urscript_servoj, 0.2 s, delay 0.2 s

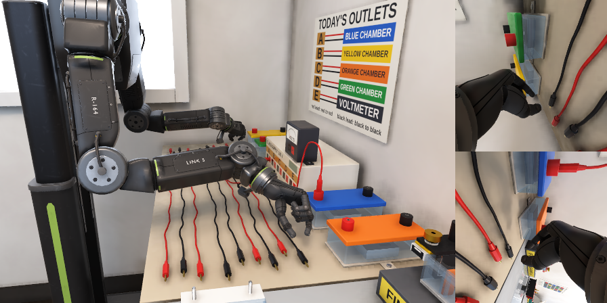R joints -4 16 -7 100 -37 -61 6, 472 -381 54, 3 -76 -65, 100 0 4, 9, tips 13 24 104, 13 55 105, 6 37 62, -8 34 55, -18 33 50. L joints -3 14 -6 99 -39 -62 4, 474 374 52, 0 76 -65, -100 -1 -2, 9, tips 13 -24 105, 13 -55 106, 6 -36 62, -8 -34 55, -18 -33 50. Torso joints 820. Base. Camera 234 -935 410, 15 94 -30, 99 -15 0
servoj([-0.0706, 0.2868, -0.1149, 1.7471, -0.6481, -1.0643, 0.0996]) # right
rq_move(227) # right
set_thumb([0.013, 0.024, 0.104]) # right
set_index([0.013, 0.055, 0.105]) # right
set_middle([0.006, 0.037, 0.062]) # right
set_ring([-0.008, 0.034, 0.055]) # right
set_little([-0.018, 0.033, 0.050]) # right
servoj([-0.0524, 0.2364, -0.1015, 1.7304, -0.6806, -1.0749, 0.0628]) # left
rq_move(227) # left
set_thumb([0.013, -0.024, 0.105]) # left
set_index([0.013, -0.055, 0.106]) # left
set_middle([0.006, -0.036, 0.062]) # left
set_ring([-0.008, -0.034, 0.055]) # left
set_little([-0.018, -0.033, 0.050]) # left
set_torso([0.820])
set_base([0.000, 0.000, 0.0000])

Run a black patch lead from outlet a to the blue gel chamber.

servoj([-0.0678, 0.2856, -0.1192, 1.7343, -0.6569, -1.0611, 0.1007]) # right
rq_move(225) # right
set_thumb([0.013, 0.025, 0.104]) # right
set_index([0.012, 0.054, 0.105]) # right
servoj([-0.0523, 0.2372, -0.1046, 1.7141, -0.6982, -1.0646, 0.0870]) # left
rq_move(229) # left
set_middle([0.006, -0.036, 0.063]) # left
set_ring([-0.008, -0.034, 0.056]) # left
